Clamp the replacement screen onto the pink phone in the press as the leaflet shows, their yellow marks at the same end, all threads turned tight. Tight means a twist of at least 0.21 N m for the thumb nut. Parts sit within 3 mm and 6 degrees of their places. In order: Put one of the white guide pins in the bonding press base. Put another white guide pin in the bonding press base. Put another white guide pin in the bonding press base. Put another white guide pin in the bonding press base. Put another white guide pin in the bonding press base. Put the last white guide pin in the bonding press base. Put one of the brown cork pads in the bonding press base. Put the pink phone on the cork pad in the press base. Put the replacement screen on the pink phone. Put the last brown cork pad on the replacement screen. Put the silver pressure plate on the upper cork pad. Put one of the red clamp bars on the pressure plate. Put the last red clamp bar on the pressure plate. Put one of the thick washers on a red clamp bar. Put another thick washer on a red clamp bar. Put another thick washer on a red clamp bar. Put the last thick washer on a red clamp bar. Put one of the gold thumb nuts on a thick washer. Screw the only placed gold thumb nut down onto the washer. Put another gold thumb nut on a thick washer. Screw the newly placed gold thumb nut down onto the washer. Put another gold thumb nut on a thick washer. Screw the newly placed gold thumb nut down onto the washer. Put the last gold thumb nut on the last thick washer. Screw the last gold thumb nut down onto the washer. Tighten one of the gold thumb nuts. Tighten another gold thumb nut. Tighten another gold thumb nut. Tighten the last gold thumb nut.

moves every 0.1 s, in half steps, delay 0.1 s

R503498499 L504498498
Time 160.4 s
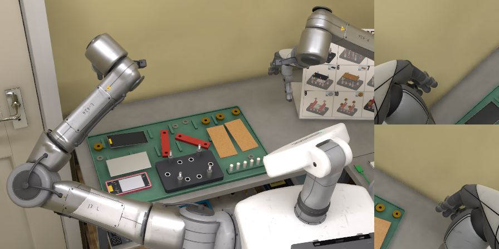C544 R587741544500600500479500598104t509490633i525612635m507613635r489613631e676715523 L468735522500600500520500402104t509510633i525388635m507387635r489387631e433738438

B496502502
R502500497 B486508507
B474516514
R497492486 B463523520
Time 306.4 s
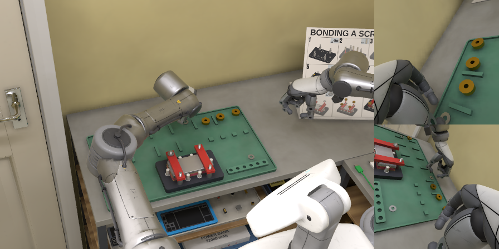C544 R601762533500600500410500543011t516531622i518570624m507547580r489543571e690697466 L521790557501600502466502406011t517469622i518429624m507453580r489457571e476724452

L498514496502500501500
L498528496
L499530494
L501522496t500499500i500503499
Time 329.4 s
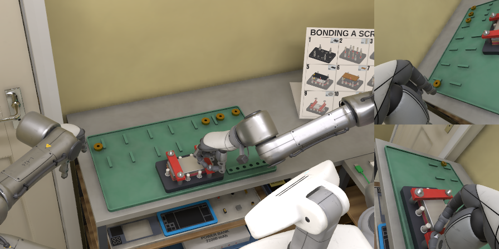C544 R538783497499600501410498543004t517537622i518566624m507548572r489545564e649712495 L447764483500600500474500404055t511498634i516401638m507453580r489456571e422699372

Rt499495500i499504500m500499504r500499503 L519534575502438501500t502489500i500501498e510518586
Rm500499506r500499505 L519536578503436503500t502489500i500503499
R503496500m500500506r500499505 L519538578503434503500t502490500i500507500
R504488498m500500504r500499504 L519538578504434501500t502491500i500510500
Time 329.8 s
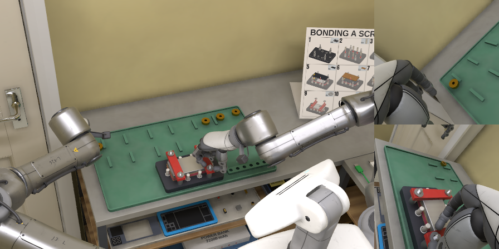C544 R538783497499600501410498543010t517532622i518570624m507547576r489544568e649712495 L450772499500600500519500402039t513484634i517405636m507453580r489456571e424702389

R506474499 L518536579503434503500t501492500i499510500
R519462508m500500502r500500502 L517534576503436503500t500499500i500511500e554528614
R540454520r500500501 L517536571503440503500t500501500i500511500
R564458532 L516532557503452503500t500501500i500505500
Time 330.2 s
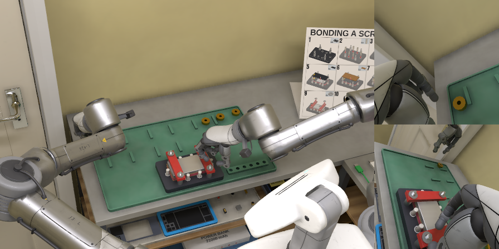C544 R541777498499600501410498543011t517532622i518570624m507547580r489544571e651708494 L453781516500600501562501422026t514477634i516418636m507453580r489456571e432709412

R585466544498500499500 L512530536500470503500t500498500i500503500
R599474553 L506520518500484503500t500501500i500502500
R605474558e576468448 Lt500496499i501507499m500500499r500500499
R605476558 Lt500499500i500501500m500500501r500500501
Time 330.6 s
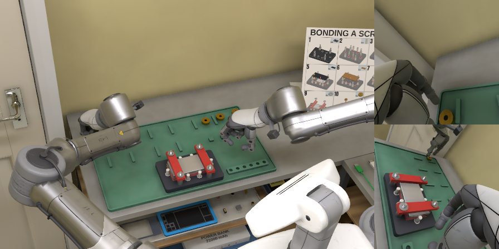C544 R563770511499600501410498543011t517532622i518570624m507547580r489544571e672699482 L455786524498600501577502436022t514477634i517425635m507453579r489456571e441715425

R605474558 Lt500498500i500501500m500500501r500501500
R605476558500500497500 Li499497500r500500501
R602476558 L500500500
R592478552500500497500
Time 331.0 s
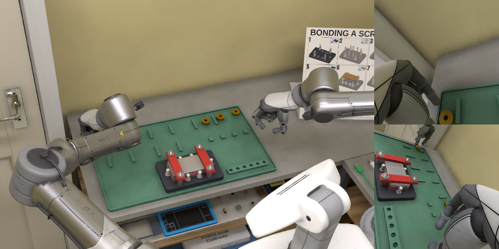C544 R583765523499600500410499543011t517532622i518570624m507547580r489544571e682697473 L455786524498600501577502436021t514475634i516424635m507453580r489457571e441715425

R578480543
R561484532
R543488523500500497500e502494494
R527494512
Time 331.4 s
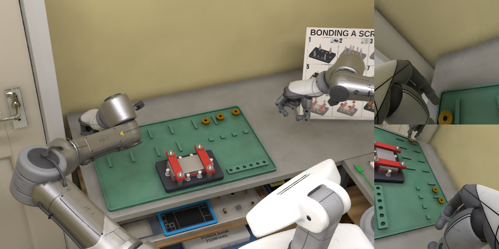C544 R599762532499600500410499543011t517532622i518570624m507547580r489544571e689697467 L455786524498600501577502436021t514475634i516423635m507453580r489456572e441715425

R510494503
hold
R498498499
hold
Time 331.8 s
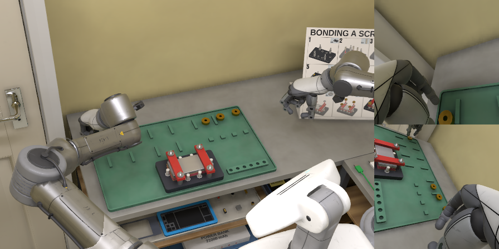C544 R601761533500600500410500543011t517532622i518570624m507547580r489544571e690696466 L455786524498600501577502436021t514475634i516423635m507453580r489456572e441715425

hold
hold
R498498496 L498498496
hold
hold
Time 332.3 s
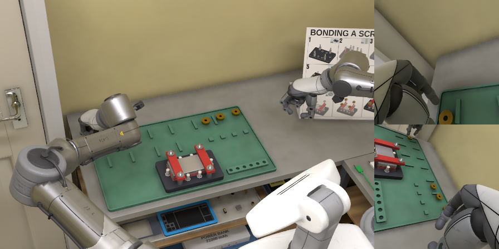C544 R601761533500600500410500543011t517532622i518570624m507547580r489544571e689696466 L455786524498600501577502436021t514475634i516423635m507453580r489456572e441715425

hold
L497514497
L497528497t500499500i500501500
L498530499t501496500i500504500
L500522497t501496500i500504500
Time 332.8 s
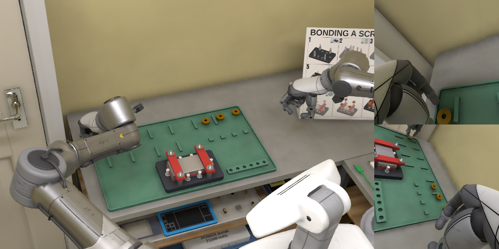C544 R601761533500600500410500543011t517532622i518570624m507547580r489544571e689696466 L455790524498600501577502436020t514475634i516424635m507453580r489456572e441718426

Lt501496500i500505500
L500502497t500497500i500505500
Lt500497500
Lt500493498i501507498m500500499r500500499
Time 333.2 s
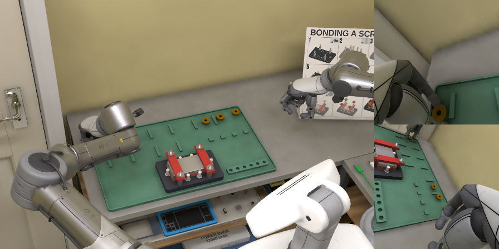C544 R601761533500600500410500543011t517532622i518570624m507547580r489544571e689696466 L455793524498600501577502436014t515471634i516429636m507453580r489456572e440719426

Lt502477493i504522492m500500497r500500497
Lt504465485i506534484m500500496r500500497
L500496497t504465486r500500497
L500492497t504465485i505533484m500500497r500500497
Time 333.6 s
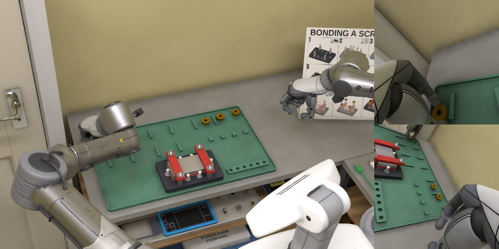C544 R601761533500600500410500543011t517532622i518570624m507547580r489544571e689696466 L455793524498600501577502436009t516468633i518432635m507453577r489456569e440719426

L500480497t503468487i504531486m500500497r500500497
L500466497t502476491i502524491m500500497r500500497
L500448497t501484495i501516495m500500497r500499497e504472501
L505434497t501490498i502510498m500500497r500499497e506462499
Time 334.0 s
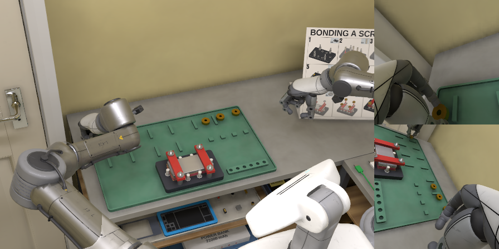C544 R601761533500600500410500543011t517532622i518570624m507547580r489544571e689696466 L455789524498600502577502436010t516468633i516432635m507453574r489456565e440717425

L529426490t500492498i501509498m500500497r500499497e509462502
L558432483498502499500t500493498i501508498m500500497r500499497e513464506
L587458476498504499500t501492498i501507498m500499497e518472512
L608484469t501490498i502509498r500499499e525484523
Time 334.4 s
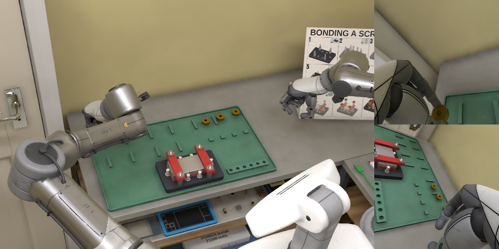C544 R601761533500600500410500543011t517532622i518570624m507547580r489544571e689696466 L461775522498600502576502436011t515469634i516431635m507453570r489455561e441708425

R498498499 L618498467500502500500t501487496i502512496e533490532
L619500468500504500500t501483495i502516495
L613498469t501482494i502517494
L606500468498502499500t502477492i503522492
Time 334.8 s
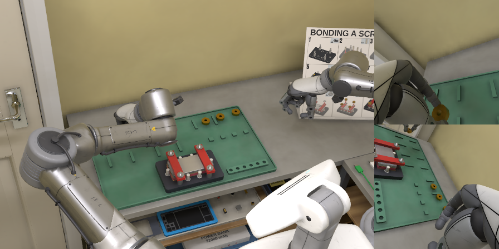C544 R601761533500600500410500543011t517532622i518570624m507547580r489544571e689696466 L485773516498600502575503434011t515469634i517431635m507452568r489454560e447705430

L590502473498502499500t502477492i504522492
L572502479498502499500t502476492i504523491e537498530
L551506485498502499500t502480494i504520493
L530512489t501488497i502512497m500499499
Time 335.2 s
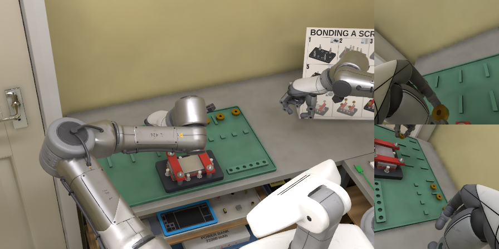C544 R601761533500600500410500543011t517532622i518570624m507547580r489544571e689696466 L505773511499600502574502433010t516468633i517431635m507452568r489454560e456705437

L514510493t501491498i501509498
Lt500491498i500509498
Lt501491498i501509498
Lt501491498i501508498m500500501
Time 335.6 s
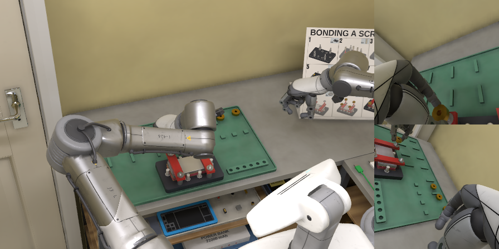C544 R601761533500600500410500543011t517532622i518570624m507547580r489544571e689696466 L510775510499600501574502432012t515469634i516431635m507451567r489454560e458706440

Lt501493498i501506498
L498500499t501494499m500501502
L500504500r500500501
L501506498t501491498i501508498
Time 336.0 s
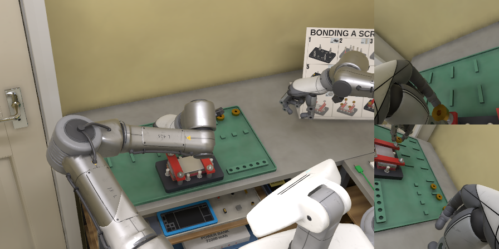C544 R601761533500600500410500543011t517532622i518570624m507547580r489544571e689696466 L510776510499600501574502432012t515469634i517430635m507451568r489454560e458706440

L500506497502502501500t501489498i501509498
L498504496t501489498m500500499r500500499
L498504496500500500500t501490498i501510498
L498504499t500492498i501510498
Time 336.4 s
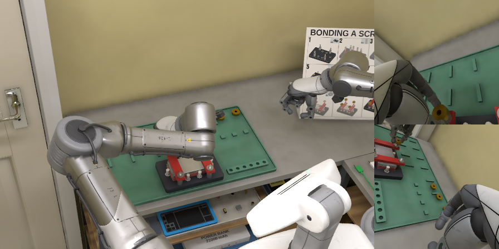C544 R601761533500600500410500543011t517532622i518570624m507547580r489544571e689696466 L510777510498600502573502432011t515468634i516430635m507452569r489454561e458707440

L498502499t500492498i501508498
Lt501495499i501505499m499500501r500500501
Lt500496499i500503499m499500502r500500502
Lm500500504r500501503
Lr500501503
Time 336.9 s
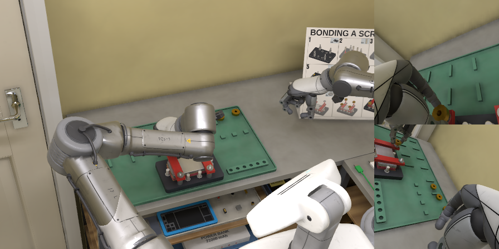C544 R601761533500600500410500543011t517532622i518570624m507547580r489544571e689696466 L510778510498600501573502432012t515470634i516431636m507452569r489454561e458707440

L498500499500506500500m500500503
L498500499500542500500
L498500499501580498500t501494499i501505499e444500454
L497500497501598498500t501491498i501507498m500500499
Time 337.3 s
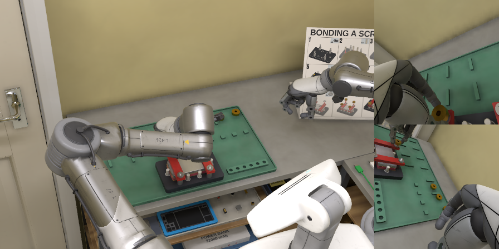C544 R601761533500600500410500543011t517532622i518570624m507547580r489544571e689696466 L510778510499600501557502418012t515470634i516430635m507452572r489455564e452707435

L497498497501600498500t501489497i501509498m500500498r500500498
L498498499501602498500t501488497i501510498m500499497r500499497e448504447
L498498499501596498500t501486496i502512497
L498496499503558497500t501486496i502512496m500499498
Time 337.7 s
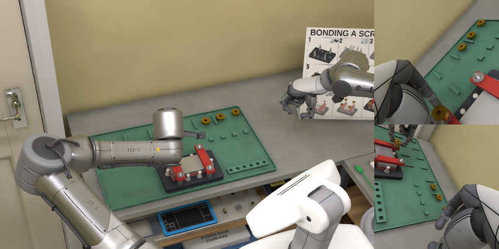C544 R601761533500600500410500543011t517532622i518570624m507547580r489544571e689696466 L510778510499600501486501401012t515469634i516431635m507452570r489454562e441707424

L498498499503520497500t501488497i502511497r500499499
L498498499501504498500t501489497i501509497
Lt501489497
Lt501492498i501507498
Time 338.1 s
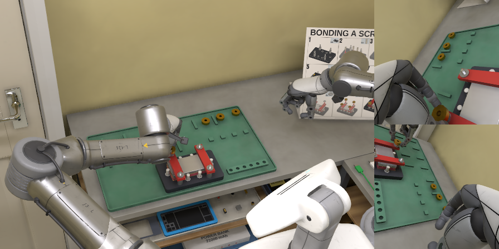C544 R601761533500600500410500543011t517532622i518570624m507547580r489544571e689696466 L510778510501600502469502405012t515470634i516432635m507451568r489453561e440707423

Lt500497500i500502500
Lt500501500i501500500
Li500499500
hold
Lt500501500i500499500
Lt500502500i500497500
Lt499506500i500493500m500501503r500502503
Lt499508500i500491500m500501506r500503507
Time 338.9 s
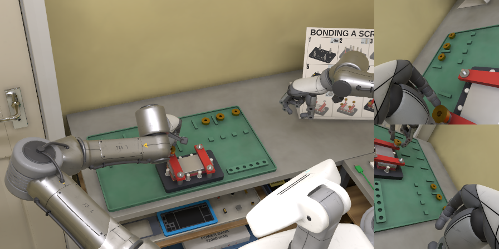C544 R601761533500600500410500543011t517532622i518570624m507547580r489544571e689696466 L510778510501600502469503405019t514474634i517427635m507452569r489454561e440707423

Lt499505500m500500506r500503507
Lm500500506r500501506
Lm500501506r500500504
L498498496
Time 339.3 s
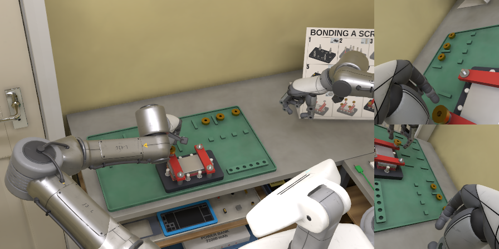C544 R601761533500600500410500543011t517532622i518570624m507547580r489544571e689696466 L510778510501600502469503405027t514479634i517420635m507453578r489456570e440707423

L496498492
L496498486r500500501
L496498483
L496498483i499499500
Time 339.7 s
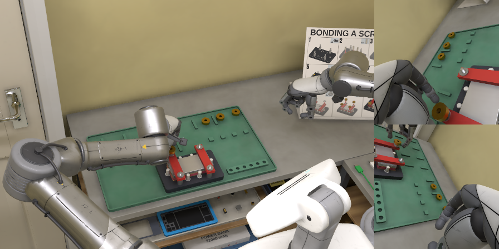C544 R601761533500600500410500543011t517532622i518570624m507547580r489544571e689696466 L509778509501600503469503405027t514479634i517420635m507453580r489456571e439707422

L496498486m500500501
L497498485
L509500474i500502500e500496497
L520500462
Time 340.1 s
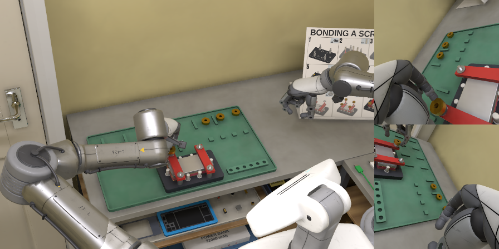C544 R601761533500600500410500543011t517532622i518570624m507547580r489544571e689696466 L509778506501600503469503405029t514479634i515414636m507453580r489456571e438707420

L513500456i502509500
L493500458i502512499
L472500474i501511499
L461500494i500504499
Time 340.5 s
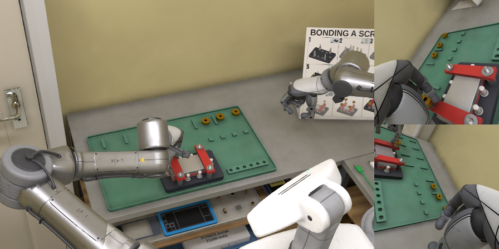C544 R601761533500600500410500543011t517532622i518570624m507547580r489544571e689696466 L510778498501600503469503405026t514479634i517421635m507453580r489456571e436706417

L462500515i499498500
L470498530
L486498535i499493501
L506500534i499492501
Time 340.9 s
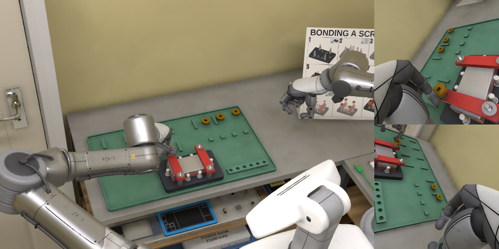C544 R601761533500600500410500543011t517532622i518570624m507547580r489544571e689696466 L503778503501600502469503405024t514479634i517425634m507453580r489456571e435706415

L526500522i499491501
L540498505i499493501
L544498481i500496501e513500519
L536498462
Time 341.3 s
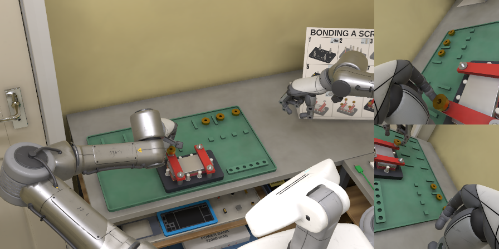C544 R601761534500600500410500543011t517532622i518570624m507547580r489544571e689696466 L508778506501600502470502405030t514479634i514413636m507453580r489456571e437707419

L516498456i502505500
L495500459i502510500
L473500476i501511499
L459500493i500510499
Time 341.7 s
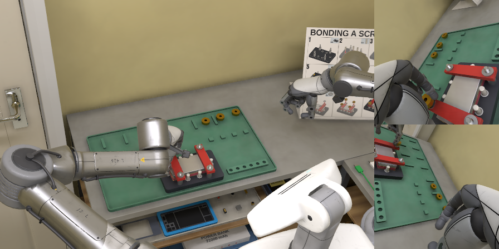C544 R601761533500600500410500543011t517532622i518570624m507547580r489544571e689696466 L511778498501600503469503405029t514479634i517415636m507453580r489456571e436707417

L457500514i499506499
L465500531i498501499
L485500537i498497500
L506500533i498494501
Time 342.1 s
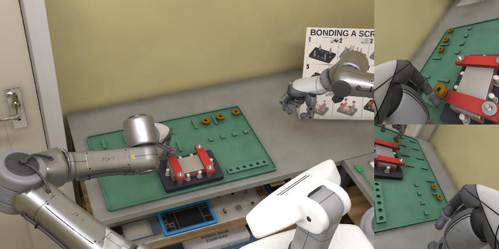C544 R601761533500600500410500543011t517532622i518570624m507547580r489544571e689696466 L503778502501600502469503405024t514479634i517425634m507453580r489456571e434706414

L526498519i500495501
L538498500i500494501e521498528
L542498480i501496500e514496517
L536498462i502502500e503506505
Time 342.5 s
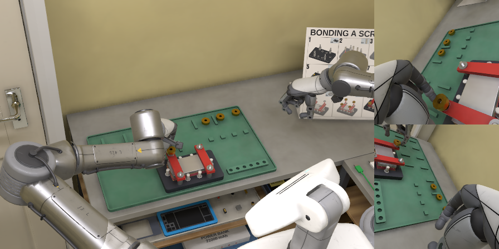C544 R601761533500600500410500543011t517532622i518570624m507547580r489544571e689696466 L509779505501600502470503405030t514479634i514412636m507453580r489456571e438706420

L517498454i502507500
L493500458i502510500
L472500474i501511499
L459500493i500507499
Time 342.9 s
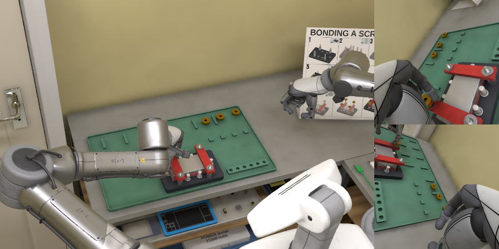C544 R601761533500600500410500543011t517532622i518570624m507547580r489544571e689696466 L511778498501600503469503405027t514479634i517418636m507453580r489456571e436707417

L460500514
L469500529i499499500
L486500535i498495501
L506500533i498493501
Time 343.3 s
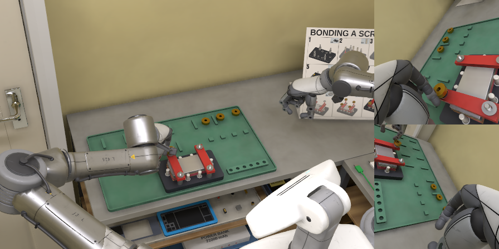C544 R601761533500600500410500543011t517532622i518570624m507547580r489544571e689696466 L503779503501600502469503405023t514479634i517427634m507453580r489456571e435706415

L526500519i498492501
L540498502i499492501e521498528
L542498480i500495501
L538498464
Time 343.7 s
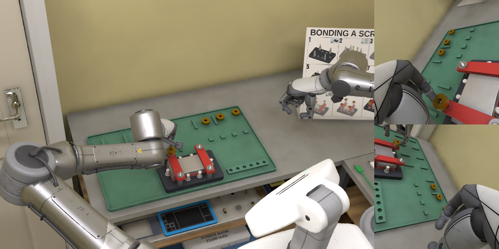C544 R601762534500600500410500543011t517532622i518570624m507547580r489544571e689696466 L509779505501600502470503405030t514479634i514412636m507453580r489456571e438706419

L518498456i502506500
L494500457i502510500
L473500473i502511499
L459500493i501510499
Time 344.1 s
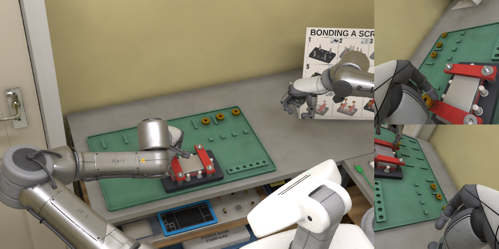C544 R601761533500600500410500543011t517532622i518570624m507547580r489544571e689696466 L511779498501600503469503405029t514479634i517416636m507453580r489456571e436707417

L457500514i499506499
L465500531
L485500534i498496500
L506500534i498493501
